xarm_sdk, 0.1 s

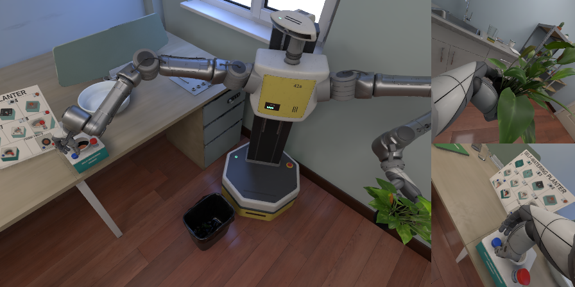R 516 -869 868, 1 0 -100, -7 -100 0, 36, tips 14 24 134, 25 77 135, 7 77 135, -11 43 71. L 619 334 982, 78 -45 -43, -50 -87 0, 71, tips 12 -8 134, 25 -100 137, 8 -92 135, -11 -47 60. Base. Camera 1051 -142 1681, -65 -12 -75, -19 98 1
right.set_servo_cartesian([515.9, -868.8, 867.7, -179.8, -0.8, -4.2])
right.set_gripper_position(299)
right.move_thumb(14.3, 24.4, 134.0)
right.move_index(25.1, 76.9, 135.2)
right.move_middle(6.7, 77.2, 135.5)
right.move_ring(-10.7, 43.3, 71.1)
left.set_servo_cartesian([619.2, 334.1, 981.6, 179.9, -64.3, -29.8])
left.set_gripper_position(586)
left.move_thumb(11.7, -8.3, 133.6)
left.move_index(24.9, -99.8, 137.3)
left.move_middle(7.6, -92.1, 135.1)
left.move_ring(-10.7, -47.0, 60.2)
base.move(0.0, 0.0, 0.0)

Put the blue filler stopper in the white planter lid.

right.set_servo_cartesian([515.9, -868.8, 867.7, -179.8, -0.8, -4.1])
right.set_gripper_position(261)
right.move_thumb(14.8, 27.4, 134.0)
right.move_index(25.1, 73.9, 135.2)
right.move_middle(6.7, 73.2, 135.5)
right.move_ring(-10.7, 43.3, 70.4)
left.set_servo_cartesian([619.0, 334.1, 982.2, 179.8, -64.4, -29.6])
left.set_gripper_position(459)
left.move_thumb(5.7, -24.3, 131.8)
left.move_middle(8.1, -78.1, 133.2)
